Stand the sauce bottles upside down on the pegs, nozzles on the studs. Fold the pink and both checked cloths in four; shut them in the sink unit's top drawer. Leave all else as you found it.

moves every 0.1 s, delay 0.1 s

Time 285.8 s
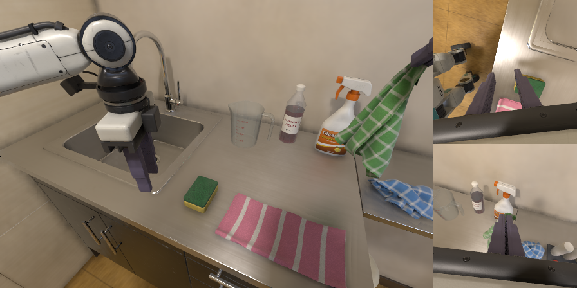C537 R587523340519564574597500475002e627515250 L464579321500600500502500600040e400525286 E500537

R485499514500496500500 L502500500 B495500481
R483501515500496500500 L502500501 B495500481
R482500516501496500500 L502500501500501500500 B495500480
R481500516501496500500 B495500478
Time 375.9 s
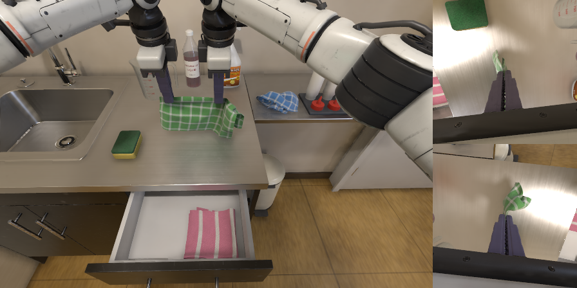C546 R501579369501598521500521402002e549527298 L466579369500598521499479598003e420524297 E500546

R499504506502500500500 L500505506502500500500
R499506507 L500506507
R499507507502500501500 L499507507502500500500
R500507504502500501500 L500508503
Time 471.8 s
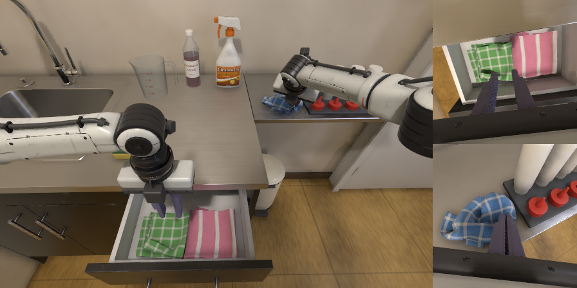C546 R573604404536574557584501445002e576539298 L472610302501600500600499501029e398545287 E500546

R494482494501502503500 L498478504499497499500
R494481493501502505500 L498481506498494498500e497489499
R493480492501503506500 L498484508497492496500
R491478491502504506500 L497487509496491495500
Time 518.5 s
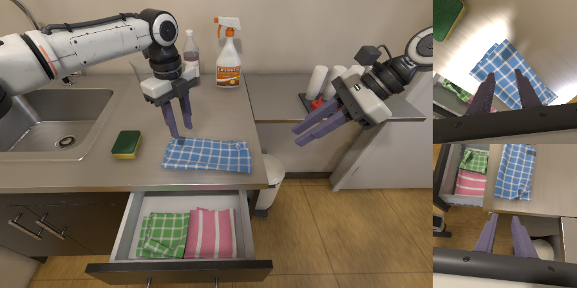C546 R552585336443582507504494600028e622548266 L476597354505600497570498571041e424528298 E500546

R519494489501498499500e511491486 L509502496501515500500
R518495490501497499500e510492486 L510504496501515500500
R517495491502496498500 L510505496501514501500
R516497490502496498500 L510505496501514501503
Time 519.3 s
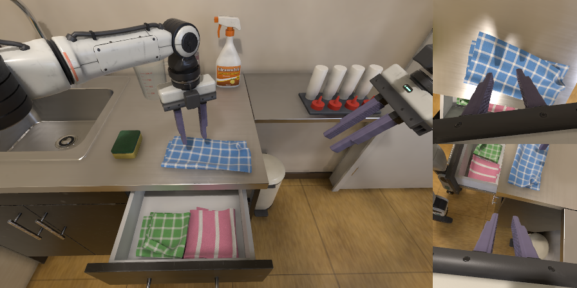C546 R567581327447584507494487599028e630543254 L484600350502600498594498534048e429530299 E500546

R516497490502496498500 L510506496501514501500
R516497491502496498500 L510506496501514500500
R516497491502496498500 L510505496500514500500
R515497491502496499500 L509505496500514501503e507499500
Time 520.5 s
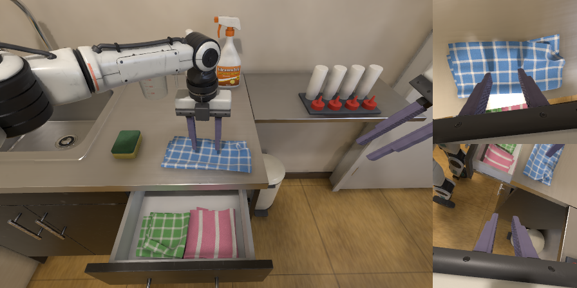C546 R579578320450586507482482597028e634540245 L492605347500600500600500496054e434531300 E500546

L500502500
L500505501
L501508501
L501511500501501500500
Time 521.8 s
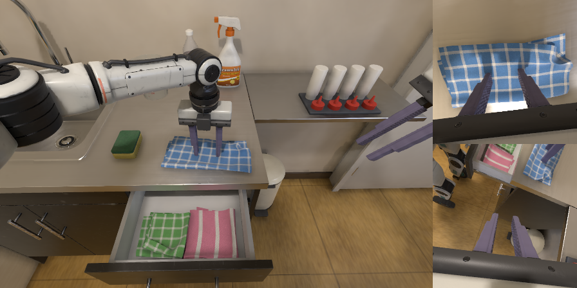C546 R579578320450586507482482597028e633540245 L492612347500600500600500493054e435535300 E500546

L500502500
L500502500
L500502500
L500502500
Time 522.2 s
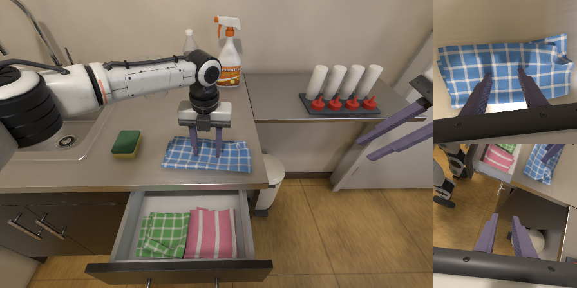C546 R579578320450586507482482597028e634540245 L492613348500600501600500494054e435536300 E500546

L500503500
hold
hold
L500504500
L500504500500500500496
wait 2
L500503500
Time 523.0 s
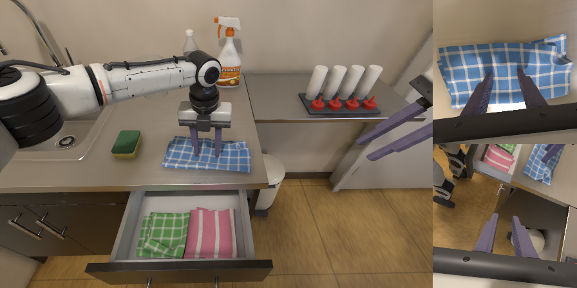C546 R579578320450586507482482597028e634540246 L492613348500600501600500493050e435536300 E500546

hold
hold
L500504500500500500495
hold
hold
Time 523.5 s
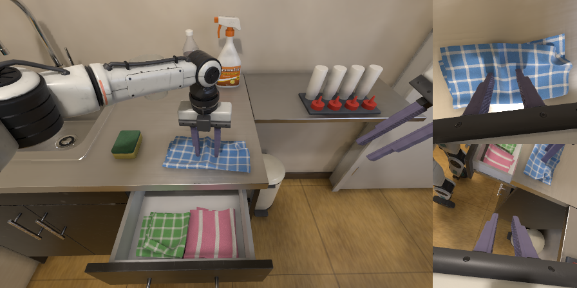C546 R579578320450586507482482597028e634540246 L493613348500600501600500493045e435536300 E500546

hold
L500503500499500500496
hold
L500504500500500500497
hold
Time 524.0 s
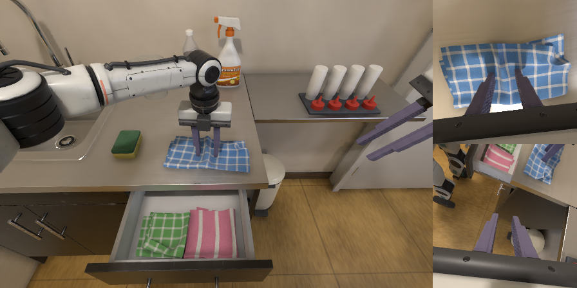C546 R579578320450586507482482597028e634540245 L493613348500600500600500493038e435536300 E500546

L499503500500500500497
hold
hold
hold
L499503500500500500496
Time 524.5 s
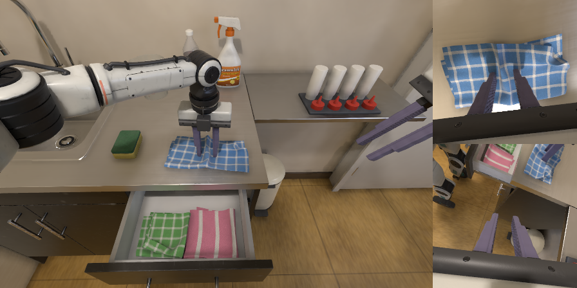C546 R579578320450586507482482597028e633540245 L492613348500600501600500493032e435536300 E500546

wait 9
L500502500
hold
L500503500
hold
hold
hold
hold
hold
hold
hold
hold
L500502500
hold
hold
L500503500
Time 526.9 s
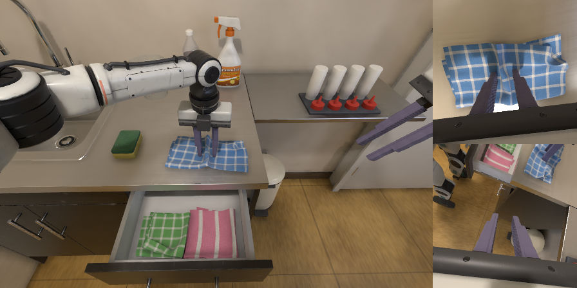C546 R579578320450586507482482597028e634540245 L493613348500600501600500493032e435536300 E500546

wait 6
L500502500
hold
hold
L500503500
hold
hold
hold
hold
hold
L500502500
hold
L500503500
hold
hold
hold
hold
hold
L500502500
hold
L500503500500500500495
hold
hold
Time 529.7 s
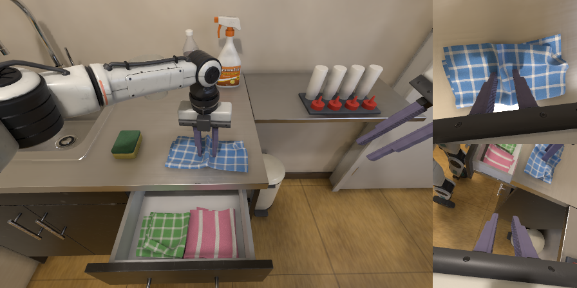C546 R579578320450586507482482597028e634540245 L493613348500600501600500493032e435536300 E500546

hold
hold
L499502500
L499502500499500500495
hold
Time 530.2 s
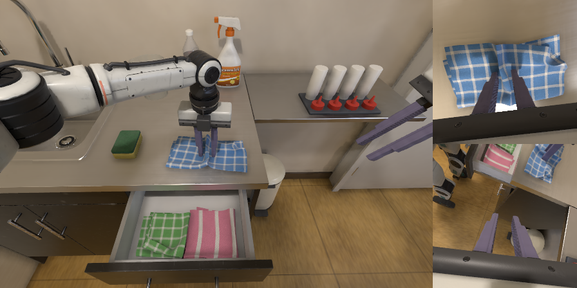C546 R579578320450586507482482597028e633540245 L492613348500600501600500493022e435536300 E500546

L500503500
hold
L500503500500499500496
hold
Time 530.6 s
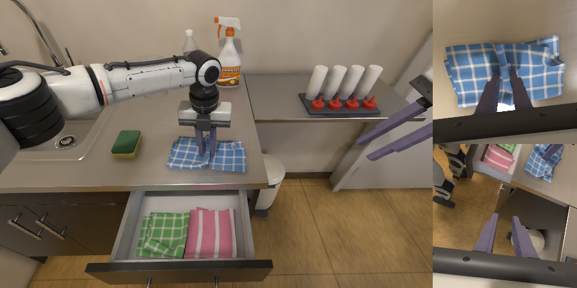C546 R579578320450586507482482597028e634540246 L492613348500600500600500494019e435536300 E500546

L500503500500500500497
hold
L500503500500500500497
hold
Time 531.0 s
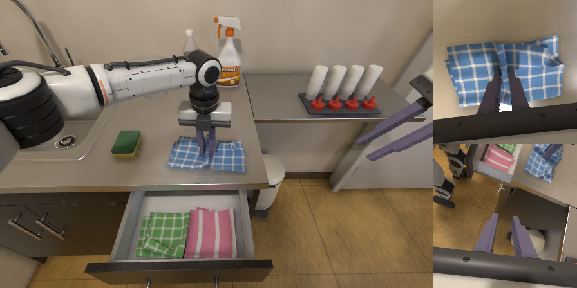C546 R579578320450586507482482597028e634540245 L492613348500600500600500494014e435536300 E500546

L500502500
hold
L500503500500500500494
hold
L500503500500500500496
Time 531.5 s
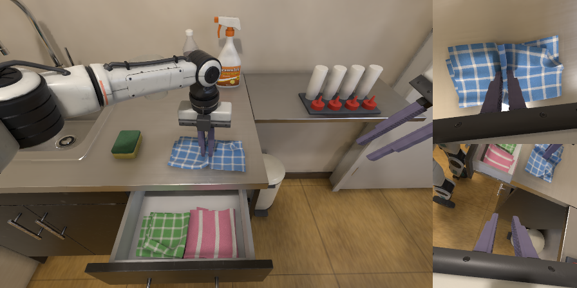C546 R579578320450586507482482597028e634540245 L492613348500600501600500494010e435536300 E500546

hold
L500503500500500500496
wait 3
L500502500
hold
L500502500499500500500
L500501500
L500500500
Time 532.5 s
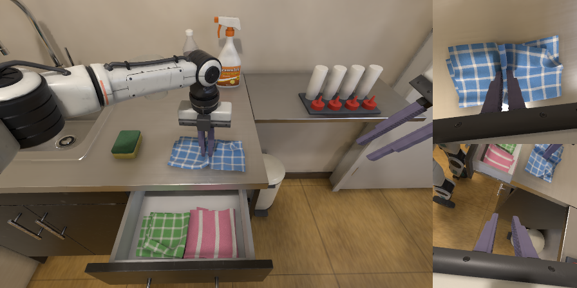C546 R579578320450586507482482597028e634540245 L492613348500600500600500493009e435536300 E500546

hold
L500499500
L500497500
L500495500
L500492500
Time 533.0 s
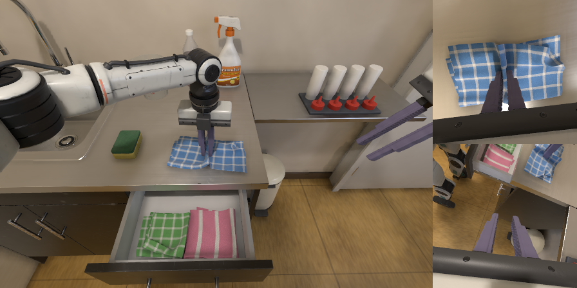C546 R579578320450586507482482597028e634540245 L492612348500600500600500494009e435536300 E500546

L500490500499501500500
L500488499
L500488500500500500500
L500488500
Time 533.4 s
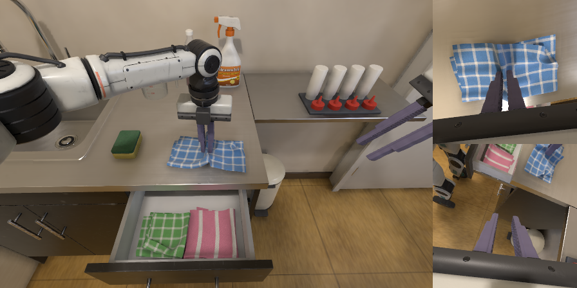C546 R579578320450586507482482597028e633540245 L492607347500600499600500493009e435534300 E500546

L500488500
L500489500
L500492500
L500495500
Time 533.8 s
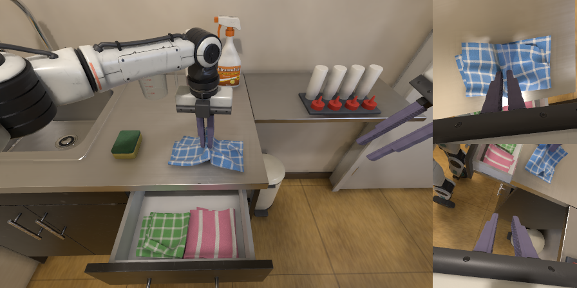C546 R579578320450586507482482597028e633540245 L492602347500600500600500493009e435531300 E500546

hold
L500499500
hold
hold
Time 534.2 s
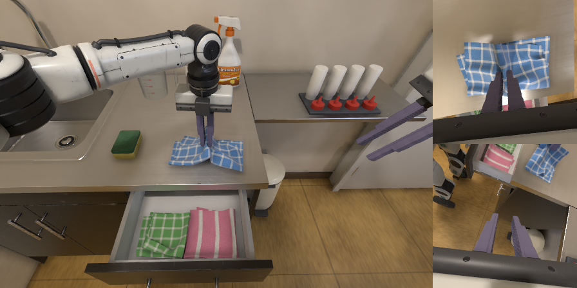C546 R579578320450586507482482597028e634540245 L492602347500600500600500493009e435531300 E500546

L500499500
L500497500
L500494499
L501492499
L501489499
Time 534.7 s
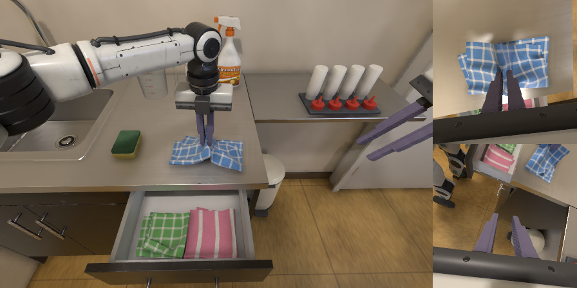C546 R579578320450586507482482597028e634540245 L492600347500600500600500493009e435530299 E500546

L502486498
L501484497e500488499
L501482497
L501482498
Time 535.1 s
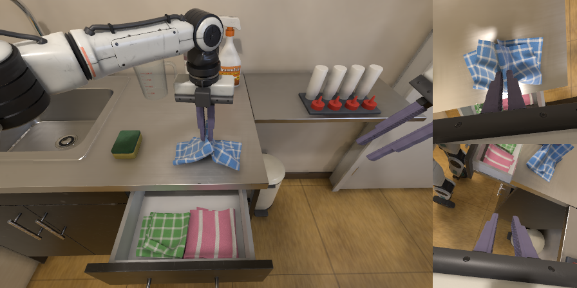C546 R579578320450586507482482597028e634540245 L493593346500600500600500493009e435526299 E500546

L502482498
L502483497
L502483497
L504485495
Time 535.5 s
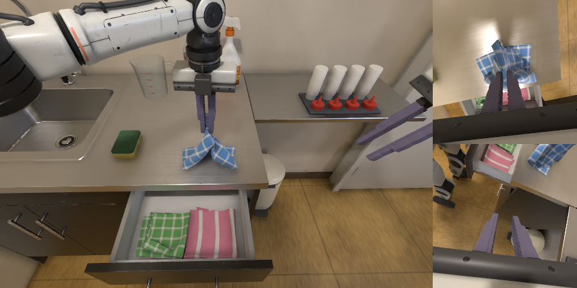C546 R579578320450586507482482597028e633540245 L494585345500600500600500493009e435522299 E500546

L506487493
L509489491
L512492488
L515496484
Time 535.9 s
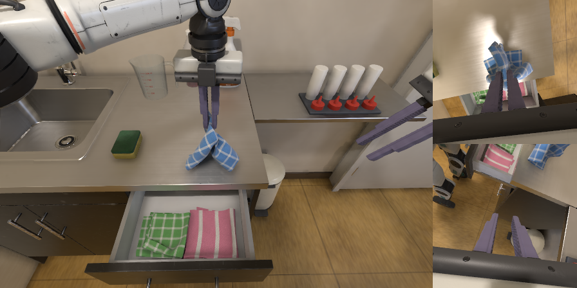C546 R579578320450586507482482597028e634540245 L497580342500600500600500493009e437520298 E500546

L518498482
L520499481e506495498
L520500481
L520500480
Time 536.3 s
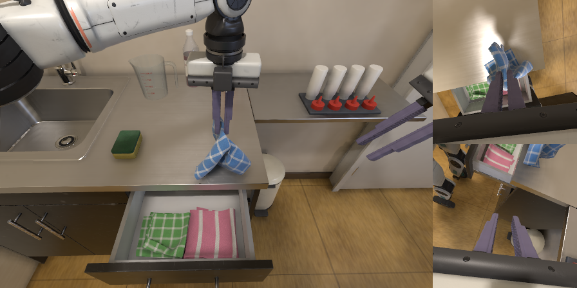C546 R579578319450586507482482597028e633540245 L505579334500600500600500493009e440518298 E500546

L520500480
L520500480
L520500480
L519501481
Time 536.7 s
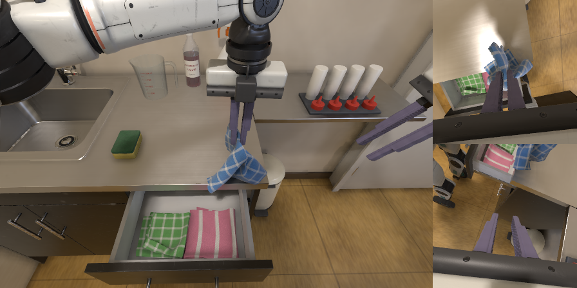C546 R579578320450586507482482597028e633540245 L515579324500600500600500493009e445518298 E500546

L519503481
L518505482
L517506483e511498498
L516508484
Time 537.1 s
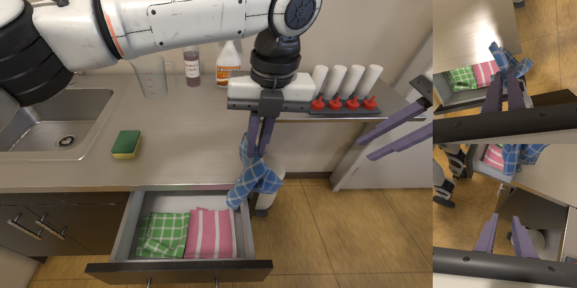C546 R579578320450586507482482597028e633540245 L523581316500600500600500493009e451518297 E500546

L515510485
L514511486
L513511486
L514512486
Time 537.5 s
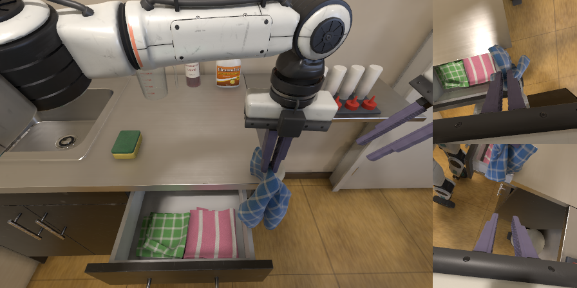C546 R579578320450586507482482597028e633540245 L528585310500600499600500493009e455520296 E500546

L514512487
L513511487
L511510488
L509508491
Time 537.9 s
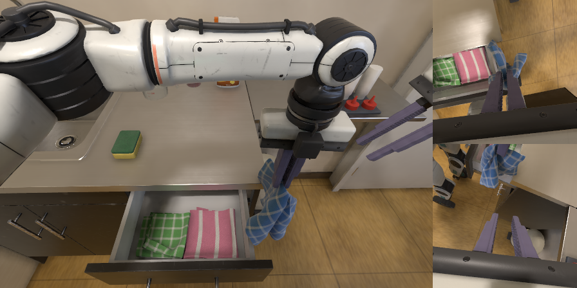C546 R579578320450586507482482597028e633540245 L535591304500600500600500493009e460522296 E500546

L507506493
L505505495
L503503497
L502501499
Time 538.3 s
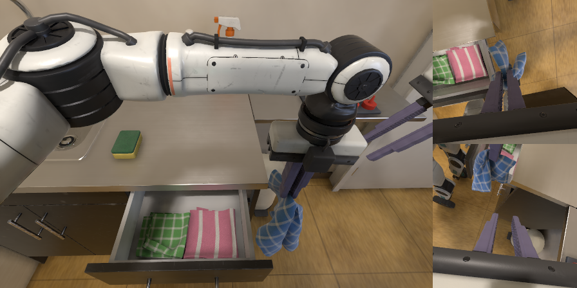C546 R579578320450586507482482597028e633540245 L537593301500600499600500493009e462523295 E500546

hold
hold
hold
hold
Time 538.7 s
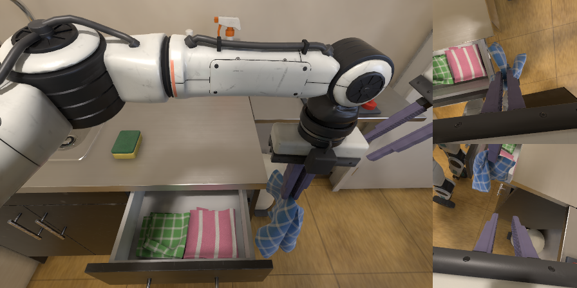C546 R579578320450586507482482597028e634540245 L538593301500600499600500493009e463523295 E500546

hold
hold
hold
hold
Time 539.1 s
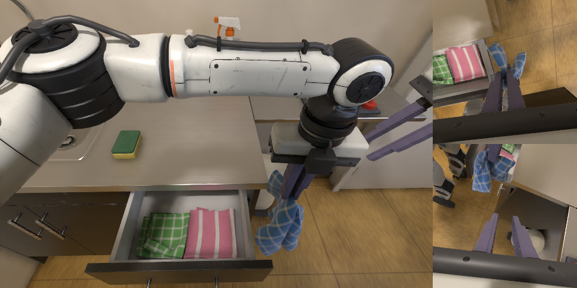C546 R579578320450586507482482597028e634540245 L538593301500600499600500493009e463523295 E500546

hold
hold
hold
hold
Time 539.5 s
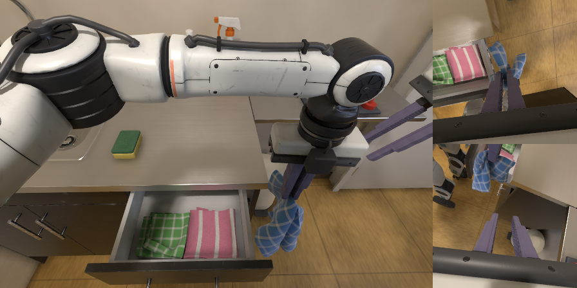C546 R579578320450586507482482597028e634540245 L537593301500600499600500493009e463523295 E500546

hold
hold
hold
hold
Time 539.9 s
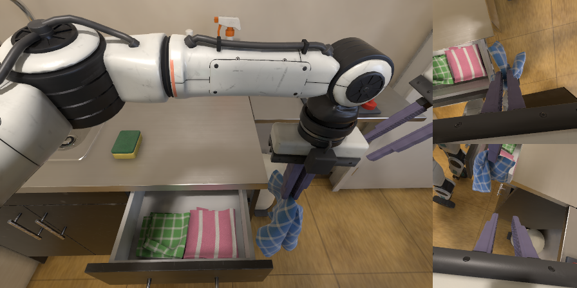C546 R579578320450586507482482597028e634540245 L537593301500600499600500493009e463523295 E500546

hold
hold
hold
hold
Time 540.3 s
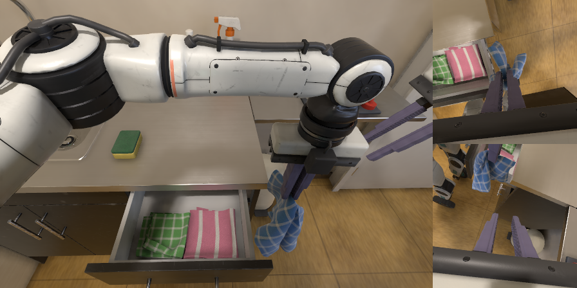C546 R579578320450586507482482597028e634540245 L537593301500600499600500493009e463523295 E500546

hold
hold
hold
hold
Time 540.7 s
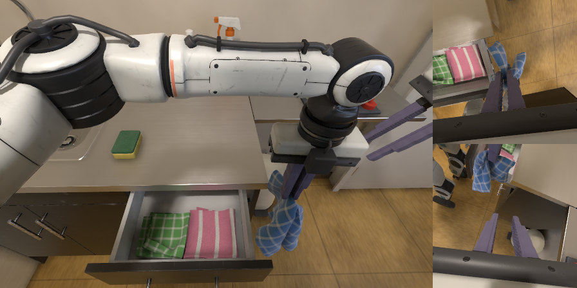C546 R579578320450586507482482597028e634540245 L537593301500600499600500493009e463523295 E500546

hold
L500501499500500499500
L500502499499500499500
L501503499497499498500
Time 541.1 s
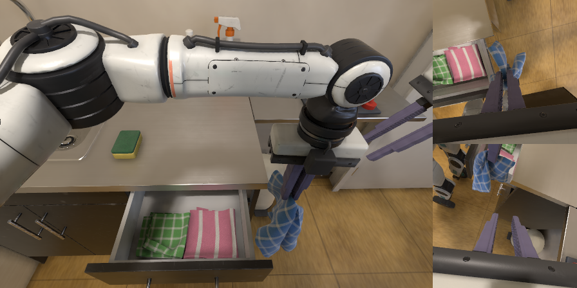C546 R579578320450586507482482597028e634540245 L538593301501600499600499493009e462524295 E500546

L502504498495499497500
L502505498494499496500
L502506497494499496500
L502507497494500496500
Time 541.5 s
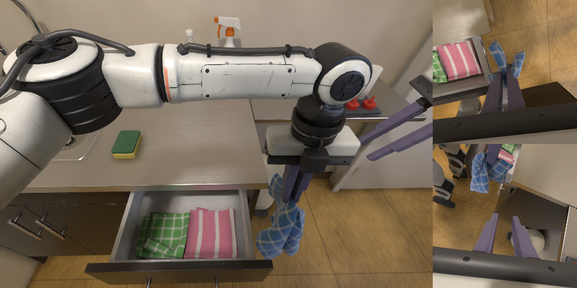C546 R579578320450586507482482597028e634540245 L538596300506599491600493495009e460528297 E500546

L502507497494500496500
L502508498494499496500
L501509498495499497500e496509502
Re500500500 L501511499496500497500e495507501
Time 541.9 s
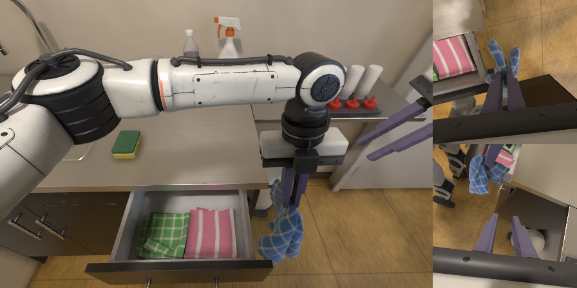C546 R579579319450586507482482597028e634541245 L539600299512598482599488496009e457533297 E500546

L500512500496500497500
L500512501496500497500
L500511501496499498500
L500511499497499498500
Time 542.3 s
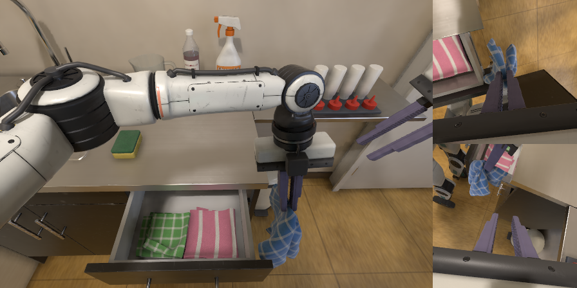C546 R579578320450586507482482597028e634540245 L539605299516596476599483498009e456537298 E500546

L500508499498500498500
L500506500498500499500
L500504501
hold
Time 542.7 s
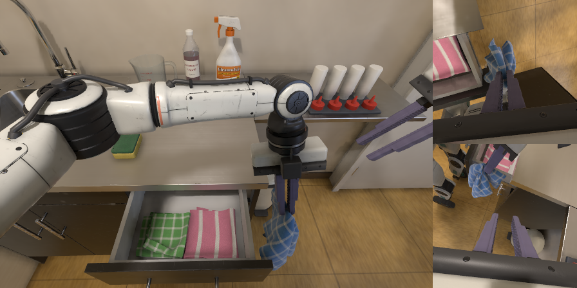C546 R579578320450586507482482597028e634540245 L539607299517595474598482499009e455540298 E500546

hold
L500500500500500499500
hold
hold
